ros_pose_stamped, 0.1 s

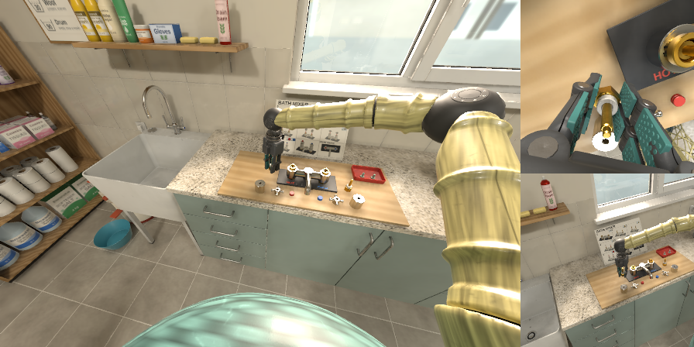R 769 59 93, 0 -1 -100, -68 -73 1, 27. Base. Camera 133 13 611, 74 12 -66, 16 -99 0
pose: {position: {x: 0.7692, y: 0.0587, z: 0.0926}, orientation: {x: 0.931, y: -0.364, z: -0.001, w: 0.004}}
gripper: {position: 0.0270}
base: {forward: 0.0000, left: 0.0000, turn_left: 0.000}

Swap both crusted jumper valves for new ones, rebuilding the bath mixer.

pose: {position: {x: 0.7731, y: 0.0379, z: 0.1157}, orientation: {x: 0.982, y: -0.190, z: 0.000, w: 0.004}}
gripper: {position: 0.0006}
